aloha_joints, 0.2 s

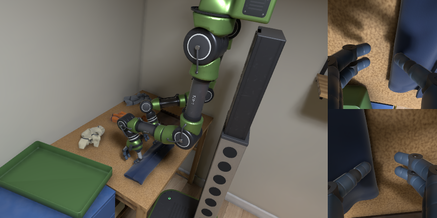R joints -30 -2 80 23 -107 39, 329 -35 47, 5 -1 -100, 99 -14 5, 34, tips 0 -26 145, 12 25 147, -12 25 147. L joints -11 -7 86 2 -112 4, 354 164 49, 12 -2 -99, -98 14 -12, 34, tips 0 26 145, 12 -25 147, -12 -25 147. Torso joints 816. Base. Camera -36 956 939, 25 -81 -52, -92 -37 13
[-0.198, -0.119, 1.502, 0.036, -1.960, 0.064, 0.27, 0.000, 0.026, 0.145, 0.012, -0.025, 0.147, -0.012, -0.025, 0.147, -0.527, -0.032, 1.395, 0.398, -1.872, 0.683, 0.27, 0.000, -0.026, 0.145, 0.012, 0.025, 0.147, -0.012, 0.025, 0.147, 0.816, 0.000, 0.000, 0.000]

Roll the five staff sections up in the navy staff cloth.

[-0.198, -0.160, 1.545, 0.040, -1.957, 0.064, 0.27, 0.000, 0.026, 0.146, 0.012, -0.025, 0.147, -0.012, -0.025, 0.147, -0.550, -0.061, 1.429, 0.411, -1.869, 0.706, 0.27, 0.000, -0.026, 0.146, 0.012, 0.025, 0.146, -0.012, 0.025, 0.146, 0.816, 0.000, 0.000, 0.000]
